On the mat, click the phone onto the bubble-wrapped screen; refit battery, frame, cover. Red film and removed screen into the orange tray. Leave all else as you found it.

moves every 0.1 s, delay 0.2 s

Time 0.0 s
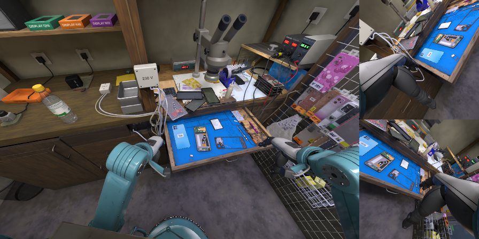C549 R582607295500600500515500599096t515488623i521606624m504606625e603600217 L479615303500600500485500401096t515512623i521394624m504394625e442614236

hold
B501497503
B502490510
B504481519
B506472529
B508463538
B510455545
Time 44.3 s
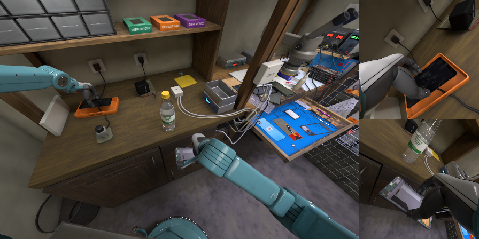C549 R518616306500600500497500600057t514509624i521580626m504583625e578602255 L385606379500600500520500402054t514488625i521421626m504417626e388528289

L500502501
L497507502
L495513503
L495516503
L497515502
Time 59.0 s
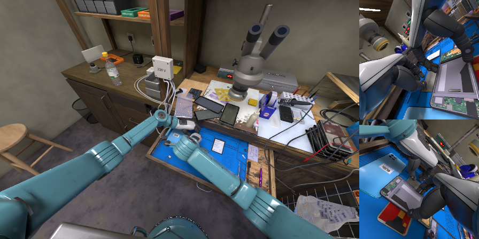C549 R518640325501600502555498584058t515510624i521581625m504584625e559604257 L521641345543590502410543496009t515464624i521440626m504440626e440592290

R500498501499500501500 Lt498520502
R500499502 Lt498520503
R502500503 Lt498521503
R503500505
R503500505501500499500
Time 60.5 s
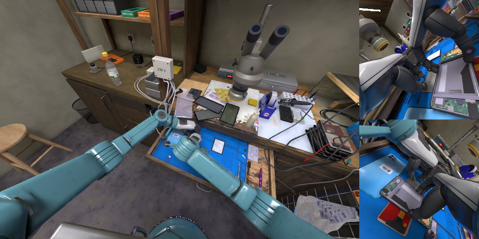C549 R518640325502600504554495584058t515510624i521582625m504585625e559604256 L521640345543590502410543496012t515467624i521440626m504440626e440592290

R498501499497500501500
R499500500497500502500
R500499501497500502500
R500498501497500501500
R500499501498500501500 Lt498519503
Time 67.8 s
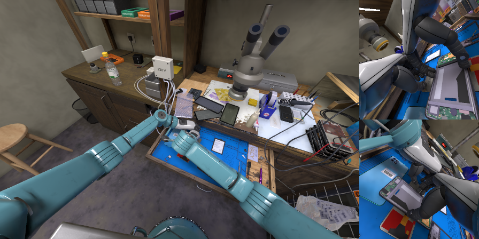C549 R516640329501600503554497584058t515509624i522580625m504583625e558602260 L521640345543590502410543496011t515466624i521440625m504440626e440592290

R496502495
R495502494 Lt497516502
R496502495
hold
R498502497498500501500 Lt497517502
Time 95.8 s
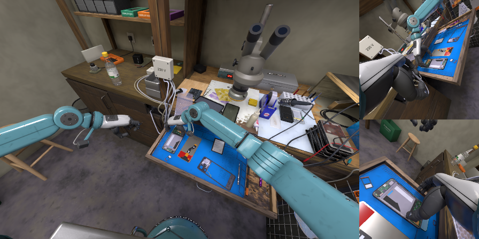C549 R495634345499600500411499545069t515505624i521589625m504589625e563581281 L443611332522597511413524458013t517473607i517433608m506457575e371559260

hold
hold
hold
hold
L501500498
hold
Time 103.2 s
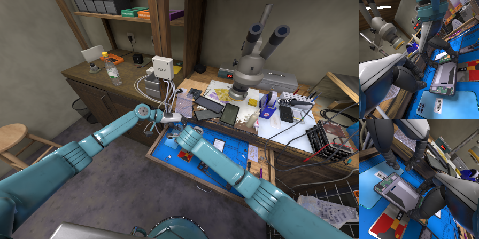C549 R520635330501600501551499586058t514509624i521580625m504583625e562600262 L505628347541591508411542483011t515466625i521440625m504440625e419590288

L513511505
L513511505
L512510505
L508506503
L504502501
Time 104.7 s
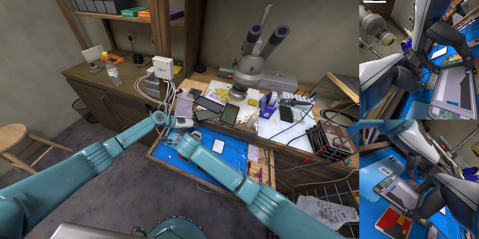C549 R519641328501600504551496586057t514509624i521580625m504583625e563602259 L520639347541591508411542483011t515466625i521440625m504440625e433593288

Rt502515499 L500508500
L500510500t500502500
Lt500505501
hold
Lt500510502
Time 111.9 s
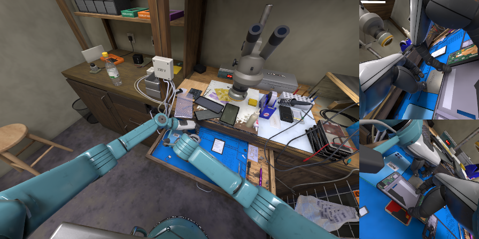C549 R515640322498600497551504586050t516514624i521571624m504588625e560604257 L521641347542590508411543483011t515466624i521440625m504440625e435594288

R500501501
hold
R500501501500500499500
R500502501501500499500
R500502501502500499500e503500502
R501503501
hold
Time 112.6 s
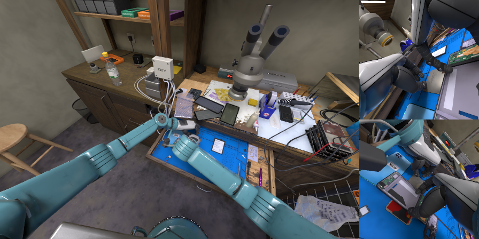C549 R515640322499600498551502586050t516514624i521571624m504588625e561604257 L521641347542590508411543483011t515466624i521440625m504440625e435594288

R502502503500500499500
R502502504
R502502505
R503501505 Lt497519503
R503501505
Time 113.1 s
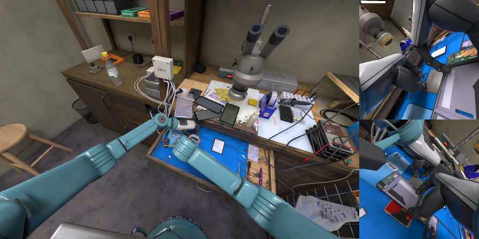C549 R516640323500600499551501586050t516514624i521571624m504588625e561603258 L521640347542590509411543483011t515466624i521440625m504440625e435594288

R502501504501500500500
R502501504
R501501503501500500500
hold
R500501501
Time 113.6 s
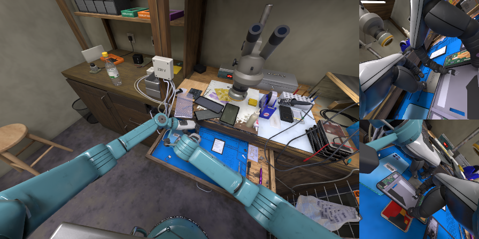C549 R517641325500600501551499586050t516514624i521571624m504588625e562603259 L521640347542590508411543483011t515466624i521440625m504440625e435594288

hold
hold
Rt499508499i500502500m500491499
R500500501t499502500i500507501m500494500
Rt499496500i500513501m500497500
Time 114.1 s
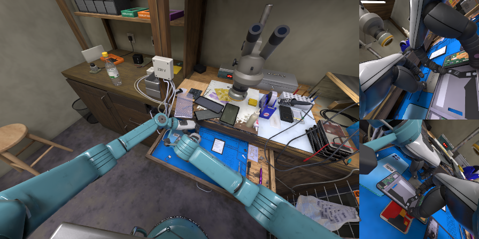C549 R517641325500600501551499586050t516514624i521571624m504588625e562603258 L521640347542590508411543483011t515466624i521440625m504440625e435594288

Rt499494500i500512501m500499500
Rt499493500i500508500
Rt499496500i500505500
Ri500503500m501499500
Ri500501500
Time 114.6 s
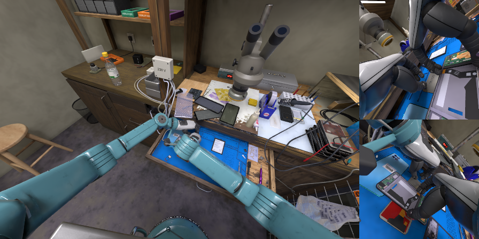C549 R517640325500600501551499586063t515508624i521585625m504587626e562603259 L521640347542590508411543483011t515466624i521440625m504440625e435594288

R500500501
R500498501i500499500m500498499
R500497501
R500496501
R500496501m500501501
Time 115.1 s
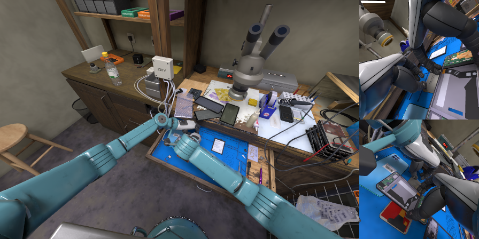C549 R517640325500600501551499586064t515507624i521587626m504586625e562603259 L521640347542590508411543483011t515466624i521440625m504440625e435594288

hold
Rm500501500 Lt497520502
hold
hold
R500495500500499500500 L485490501499499501500t497526502i500494500m500494500e480494502
R501489500500496500500 L471472501499497502500t497529501i500493500m500493500
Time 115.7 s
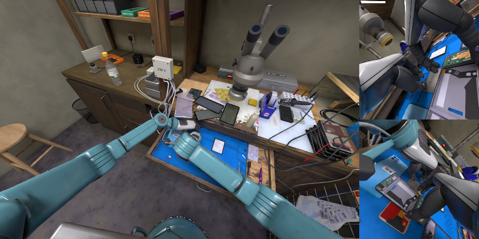C549 R517638325500600501551499586064t515507624i521586626m504586625e562603259 L521640347542590508411543483011t515466624i521440625m504440625e435594288

R501489500499490499500 L462467494498493504500t499518500
R502493500499484499500 L458474483497489506500t502492499
R503496500499481500500 L455480477496487507500t503483499
R505497499499481500500 L453483475495485507500t502484499
R506498499499481500500e525495501 L453483475495484508500
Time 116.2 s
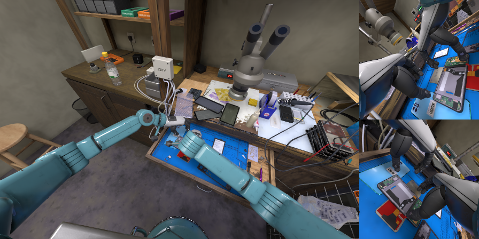C549 R518634325501600500532500595064t515507624i521586626m504587625e568601259 L501627341532594511411534468034t514482625i521433625m504433625e409587285

R506500500499480500500e525493501 L454484475495484508500
R505501500499480500500e523493500 L454484476494485508500
R504501500499481500500 L453484477494485508500
R504500499498481500500 L453484477495484508500
R504500499498481500500 L456485478495485508500
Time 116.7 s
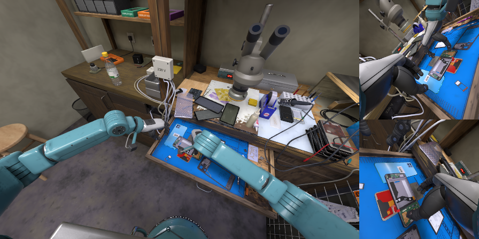C549 R520634324502600499496501600064t515507624i521586626m504587625e580598259 L475618328515598509421518441026t515474624i521433625m504433625e387578273

R504501500499481500500 L472491486496491505500
R505501500499481500500 L490498495498497502500
R505501500499481500500
R504501500499480501500
R504501499498480500500
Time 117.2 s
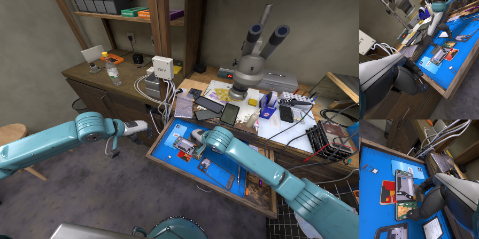C549 R523634324503600497461504592064t515507624i521586626m504587625e589594260 L463614322507600507429509430026t515474624i521433625m504433625e379571266

R504501499498481500500
R504500500499481500500
R505500500499481500500
R504500500499481500500
R504501500499482500500
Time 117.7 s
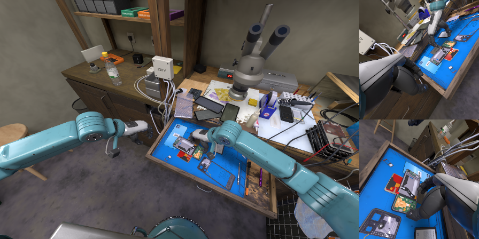C549 R525634324504600496430506572064t515507624i521586626m504587625e595588262 L463614322507600506429509430026t515474624i521433625m504433625e379571267

R502501499499489500500
hold
R500500500
R500500500500500500500
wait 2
L499500501
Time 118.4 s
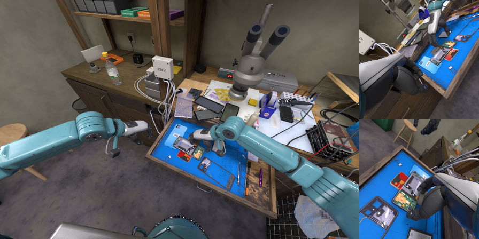C549 R526634324505600496419506559064t515507624i521586626m504587625e597586264 L463614322507600506429509430026t515474624i521433625m504433625e379571267

R500500499
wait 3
Lt500501500i500498501
Lt500509501i499488502m500508494
Lt500522502i497475502m501522476
Lt500532499i495469498m502522462
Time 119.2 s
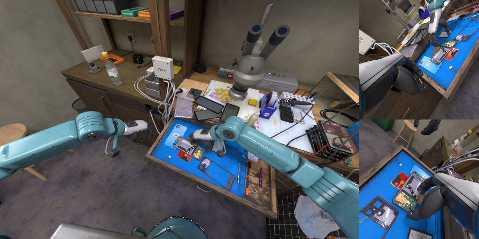C549 R526634323505600496419506559064t515507624i521586626m504587625e597586264 L462614322507600506429509430027t515475625i521431626m504433625e379571267

Lt500528497i495475496m502511460
Li497486496m501503478
Lm500502491
Lm500500495
Lm500499496
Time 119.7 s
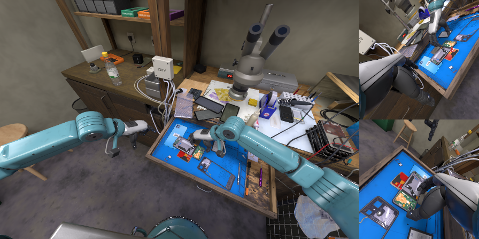C549 R526634323505600496419506559064t515507624i521586626m504587625e597586264 L462614322507600506429509430069t515510623i515395624m506457578e379571267

R500501500 Lt500494501i500508502
R499505501 L505501497500498501500t500488501i500514502
R498510501 L510503494499496501500t500486500i500516497
R499512502 L513504492498496501500t500488495i500512493
R499511502 L513504492498496502500t500488488i500511485
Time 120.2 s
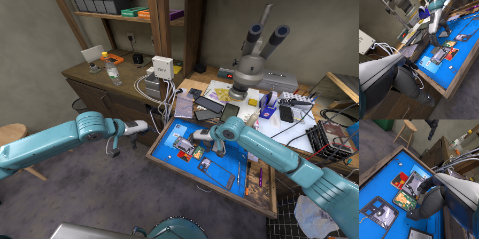C549 R526636324505600496419506559064t515507624i521586626m504587625e596586264 L464614321506600506431508429057t515503624i515406625m506456574e380573267

R499509501 L513504493498496502500t501488484i501511486
R499507501 L513504493499496501500t501491488i501510491
R500506500 L513504492499496501500t501489493i501510497
R500506500 L513504492498496502500t501490497i501506499
L513504493498496502500t501495499i501505500
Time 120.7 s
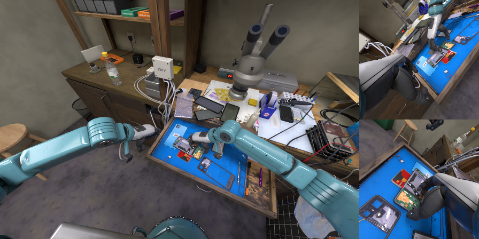C549 R525640324505600496419506559064t515507624i521586626m504586625e594588263 L471617317503600503436505423028t516484608i516425608m506456574e387581270

L513504493498496501500t500499500
L516506494499496501500i500502500
Rm499501501 L521508496499497501500t500499500
L524509499499498501500t500500499i500502499
L526510501499498501500t500497498i501505498m500500498
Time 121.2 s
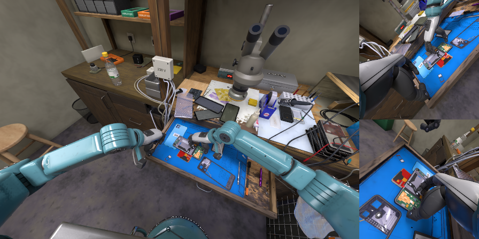C549 R525641324504600497419505559064t515507624i521586625m504586625e594588263 L478620313500600501442501419018t517477607i517432608m506456574e397589273

Ri500501500 L526511502t500499500i500501500m500501500
L526511502499499500500t500497500i500502500m500500499
L527511502499498500500t500499501i499497501m500500501
Ri500502500m499502501 L527511502
L526511502500499501500i500498500
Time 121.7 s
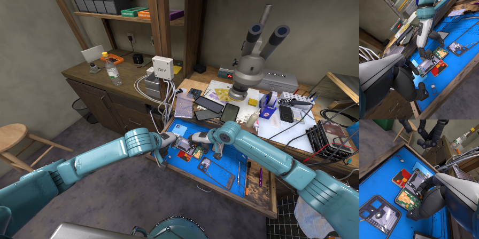C549 R525641324504600497419505559063t515507624i521586625m504586625e594588263 L492625314499600498444498417013t517474606i518435607m506457573e412596277

L526511502
L525511502499499500500
L522511502
L516512501500499500500
Rm500502501 L511512501
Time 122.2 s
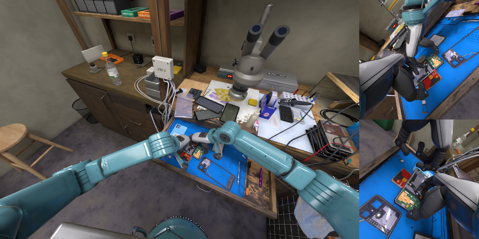C549 R525641324504600497419505559064t515507624i521587625m504586625e595588263 L506631314498600497446496416014t517474606i517433607m506457574e426600278

L509513501
Ri500499500 L507512502
L506512501i499498501
Rm500503501 L506512501
L506512500
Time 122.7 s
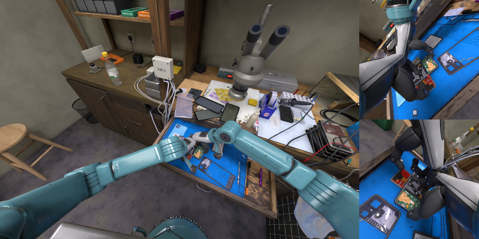C549 R525641325504600497419505559064t515507624i521587625m504586625e594588263 L511637315498600498447497415014t517474606i517433607m506457574e430602276

L506511500
L504507500
Rm500503500 Li500501499
hold
Rm501504500
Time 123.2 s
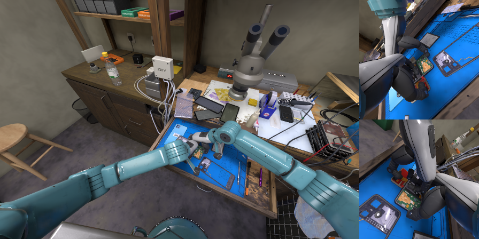C549 R525641325504600497419505559064t515507624i521587625m504586625e595588263 L514642315498600498447497415014t517474606i517432608m506457574e431603275

Lm500500501
R502503501 L500501500
R504503505m500502501 L499502499
R505503508i500499500
R506502509 L500501500
R506501507
R505499505m499501501
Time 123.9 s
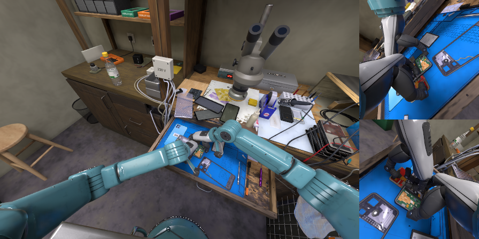C549 R527641327504600497419505558065t515507624i521587625m505587625e594587264 L514643314498600498447497415014t517474606i517433607m506457575e431603275

R503498500
R502498495
R501500493m500498500
R501504495m500498499e503499499
R500507497
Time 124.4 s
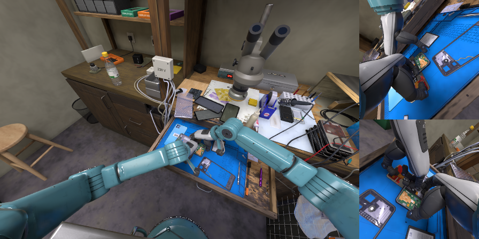C549 R528640327505600496419506559065t515507624i521586625m504589626e595587264 L514643314498600497447497415014t517474606i517433607m506457575e431603275

R500509499
R501509498m500499500
Ri500501500
hold
Ri500502500
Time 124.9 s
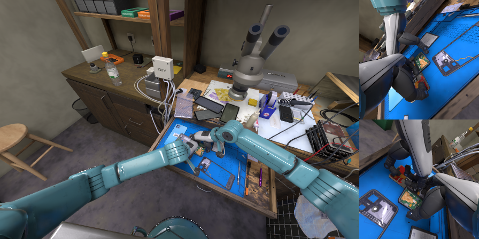C549 R528641327503600498419504559064t515507624i521585625m504586625e596587263 L514643314498600497447497415014t517474606i517433607m506457575e431603275

L500501500
R501509498m501500501 L500504500
R501510498 L500508500
Ri500503501 L499509500e498500500
L499507498
Ri500504501 L498503497
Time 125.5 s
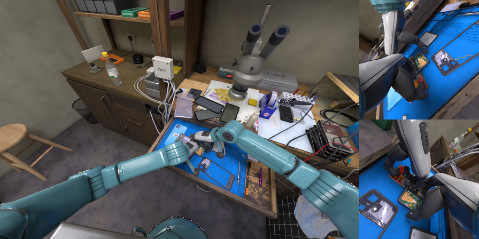C549 R528641327503600498419503559063t515507624i521585625m504586625e596587263 L514645314498600497447497415014t517474606i517433607m506457575e431603275

R502511498m500501501 L497501496
Ri500505500 L497501497i500500501
L498502498m500500499
Rm500502501
Ri499506500 L499502500
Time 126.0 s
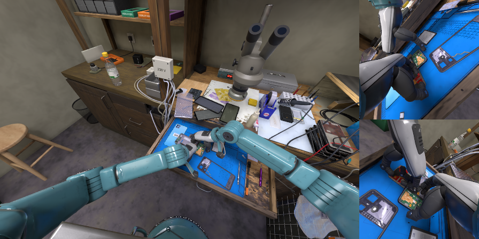C549 R528641327502600498419503559063t515507624i521584626m504586625e596587263 L512646313498600498447497415014t517474606i517431608m506457575e430603274

L499502500
Ri499507500 Li500502499
Rm500502501 Lt500498500
Ri499507499 L499502500501500499500t501495500i500501499
L500502501502500498500
